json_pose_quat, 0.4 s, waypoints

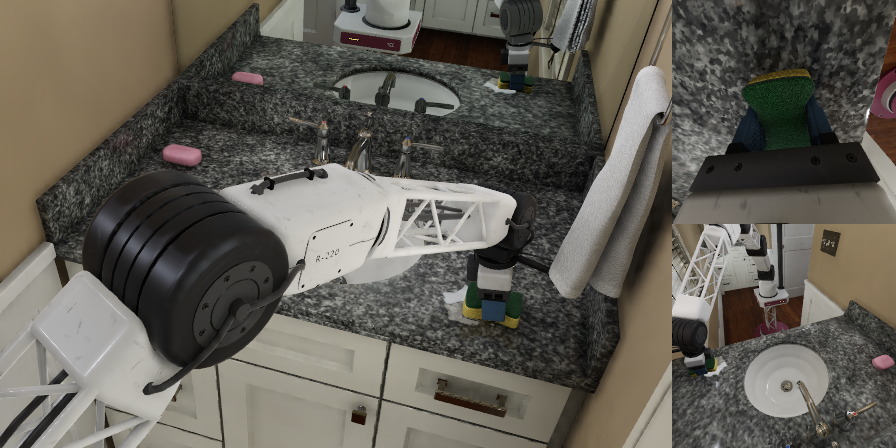R 978 -533 933, 0 -17 -99, -100 0 0, 48. Camera 106 -447 1730, 77 19 -62, 28 -96 5
{"arm": {"position": [0.978, -0.533, 0.933], "rotation": [0.061, 0.703, -0.706, 0.060], "gripper": 0.048}}

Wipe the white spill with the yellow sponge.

{"arm": {"position": [0.993, -0.468, 0.930], "rotation": [0.061, 0.703, -0.706, 0.064], "gripper": 0.045}}
